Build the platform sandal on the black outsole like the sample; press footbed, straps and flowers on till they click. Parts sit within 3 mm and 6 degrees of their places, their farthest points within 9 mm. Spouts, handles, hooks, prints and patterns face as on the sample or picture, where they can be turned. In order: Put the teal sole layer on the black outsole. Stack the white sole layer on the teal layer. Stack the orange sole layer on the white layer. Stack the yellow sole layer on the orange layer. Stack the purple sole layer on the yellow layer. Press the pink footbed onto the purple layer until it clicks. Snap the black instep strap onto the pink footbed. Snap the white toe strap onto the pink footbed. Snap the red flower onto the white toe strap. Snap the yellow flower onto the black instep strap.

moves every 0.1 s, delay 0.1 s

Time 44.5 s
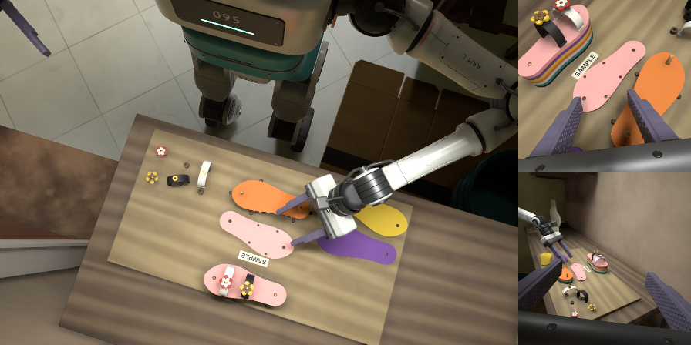C581 R385684326565518426424510435128e385713421 L517749258445578471453500588070e617675312

L517501486501471499500
L520502489501471499500
L522502491501470499500
L523503494502470499500
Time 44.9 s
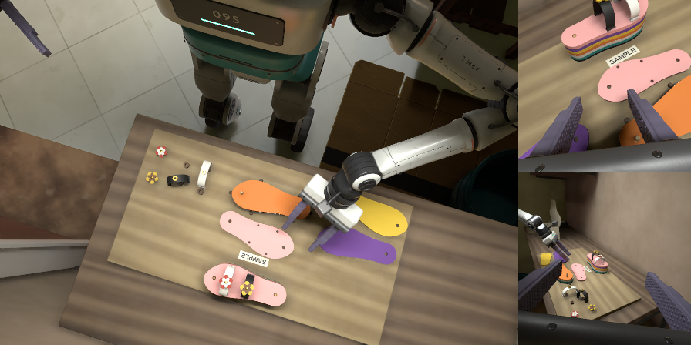C581 R385684326565518426424510435128e386713421 L524750252464580452420500560070e616677311

L524503497502471499500
L525503500502471499500
L526503503502471499500
L526503506502471499500
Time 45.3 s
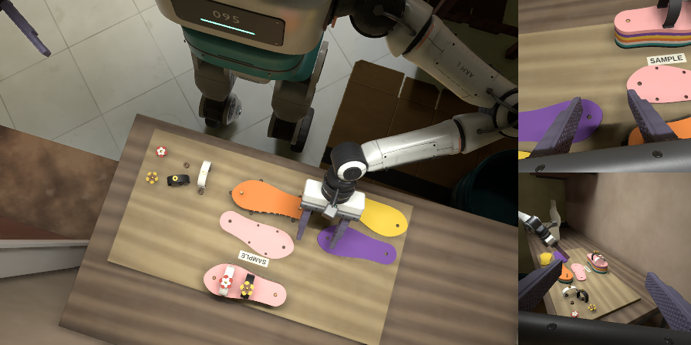C581 R385684326565518426424510435128e386713421 L534751250488581443402500519070e613681308

L525503509502471500500e491507490
L525504513502471500500
L525503515501471500500
L523503518502471500500
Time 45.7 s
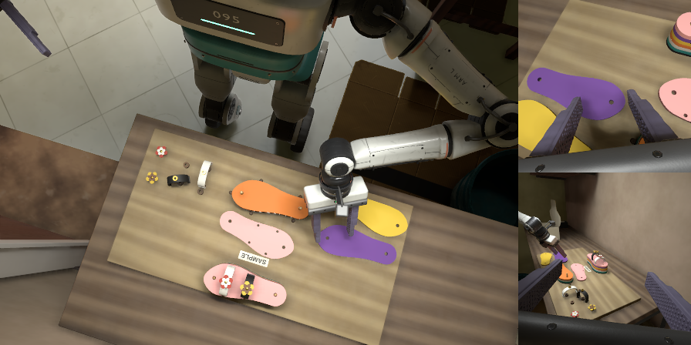C581 R385684326565518426424510435128e385713421 L544752253510583445402500481070e610684304

L522503520502471500500
L521503523502471501500
L519503524501472501500
L515503523501475501500
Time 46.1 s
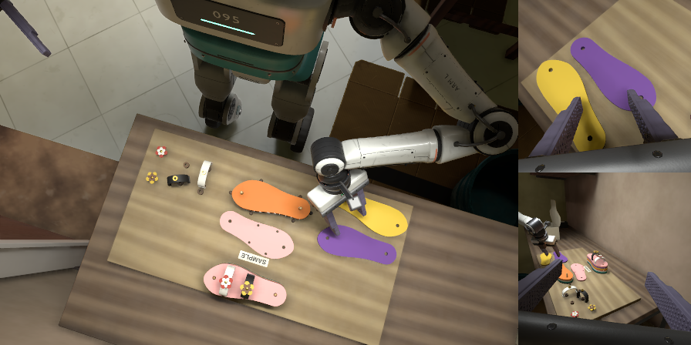C581 R385684326565518426424510435128e385713421 L555753263534585459423500437070e607688302

L511502521501479501500
L507502516501485500500
L504501509501491500500
L502501504501495500500
